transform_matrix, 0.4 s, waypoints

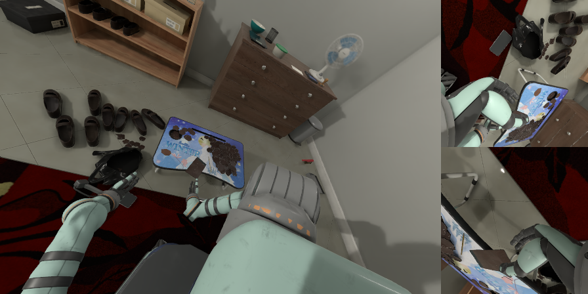R 274 -470 286, 49 -87 0, 1 1 -100, 40, tips 13 13 105, 18 65 105, 3 66 105. L 470 -244 443, 10 -99 0, 0 0 100, 34, tips 13 -16 104, 18 -62 105, 4 -63 105. Camera 285 -76 1066, 1 -68 -73, -76 -48 44
right matrix: -0.872 0.012 0.490 0.274 -0.490 0.007 -0.872 -0.470 -0.014 -1.000 0.000 0.286; gripper: 0.040; thumb: 0.013 0.013 0.105; index: 0.018 0.065 0.105; middle: 0.003 0.066 0.105
left matrix: 0.995 0.001 0.102 0.470 0.102 -0.001 -0.995 -0.244 -0.001 1.000 -0.001 0.443; gripper: 0.034; thumb: 0.013 -0.016 0.104; index: 0.018 -0.062 0.105; middle: 0.004 -0.063 0.105

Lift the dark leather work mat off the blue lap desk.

right matrix: -0.865 0.001 0.502 0.279 -0.502 -0.003 -0.865 -0.481 0.000 -1.000 0.003 0.282; gripper: 0.041; thumb: 0.012 0.013 0.105; middle: 0.003 0.067 0.105
left matrix: 0.995 0.002 0.102 0.469 0.102 -0.002 -0.995 -0.258 -0.002 1.000 -0.002 0.439; thumb: 0.012 -0.016 0.104
